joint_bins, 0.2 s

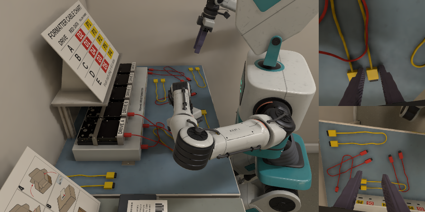R joints 153 70 -115 115 116 -99 30, 378 -321 211, 25 7 -96, -26 97 0, 44. L joints 109 48 -104 126 110 -95 -142, 301 215 15, -21 16 -97, -61 -79 0, 32. Torso joints 245. Base. Camera 217 867 722, 24 -77 -60, -96 -29 -1

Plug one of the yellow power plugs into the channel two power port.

128 128 128 128 128 128 128 87 128 127 128 127 128 128 128 1 128 128 128 128
